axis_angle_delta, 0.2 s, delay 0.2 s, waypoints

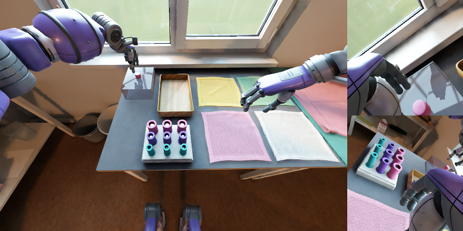R 417 -270 199, 1 0 -100, 20 98 0, 46, tips 15 17 125, 23 77 126, 6 77 125, -10 40 66. L 732 201 150, -1 0 -100, -100 -1 1, 49, tips 15 -15 125, 24 -78 126, 7 -79 126, -10 -40 66. Base. Head 0 55. Camera 182 0 493, 57 0 -82, 0 -100 0

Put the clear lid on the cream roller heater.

right position: -0.5 0.3 0.0; rotation: 0.66 0.67 -0.33 0.4; gripper: 4.5; thumb: 0.0 0.0 0.0; middle: 0.0 -0.1 0.0; ring: 0.0 0.0 0.0
left position: -0.1 0.0 0.0; rotation: 0.90 0.06 0.43 0.3; gripper: 5.0; index: 0.0 0.0 0.0; middle: 0.0 0.0 0.0; ring: 0.0 0.0 0.0
base: 0.6 -0.3 0.0
head: -0.2 0.0
